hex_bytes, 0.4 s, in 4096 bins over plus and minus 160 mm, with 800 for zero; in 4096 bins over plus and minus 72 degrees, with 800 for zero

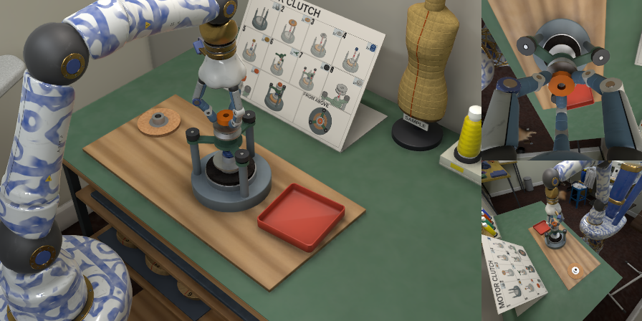R -77 873 1142, 0 100 0, 100 0 3, 33, tips 0 -25 146, 21 12 146, -22 12 146. Base. Camera 1872, -4 66 75, 100 5 0

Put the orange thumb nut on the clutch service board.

8007FE7E07FD80D3F7DEB800800800800800800800800800800800800
